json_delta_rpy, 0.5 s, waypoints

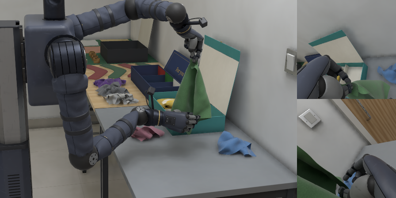R 569 -5 952, 88 46 -14, 46 -89 0, 6, tips 15 31 124, 16 62 125, 6 43 75, -10 40 66, -22 39 59. L 571 32 1167, 7 5 -100, -78 -61 -9, 0, tips 16 -42 123, 16 -54 124, 7 -45 63, -10 -43 56, -22 -42 51. Base. Camera -38 -1567 1556, 25 92 -31, 97 -25 2

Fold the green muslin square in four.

{"right": {"position": {"x": -0.1, "y": -0.1, "z": -0.1}, "grip": 0.00, "thumb": {"thumb_x": -0.5, "thumb_y": 7.3, "thumb_z": 0.0}, "index": {"index_x": 0.6, "index_y": -8.2, "index_z": 0.1}, "middle": {"middle_x": 0.0, "middle_y": 0.0, "middle_z": 0.1}, "ring": {"ring_x": 0.0, "ring_y": 0.1, "ring_z": 0.2}, "little": {"little_x": 0.4, "little_y": -0.2, "little_z": 0.5}}, "left": {"position": {"x": 0.0, "y": 0.0, "z": 0.1}, "thumb": {"thumb_x": 0.8, "thumb_y": -11.8, "thumb_z": -4.7}, "index": {"index_x": 2.2, "index_y": 12.1, "index_z": -5.1}, "middle": {"middle_x": -0.1, "middle_y": 0.7, "middle_z": 0.8}, "ring": {"ring_x": -0.1, "ring_y": -0.1, "ring_z": -0.1}, "little": {"little_x": 0.2, "little_y": 0.0, "little_z": -0.1}}}
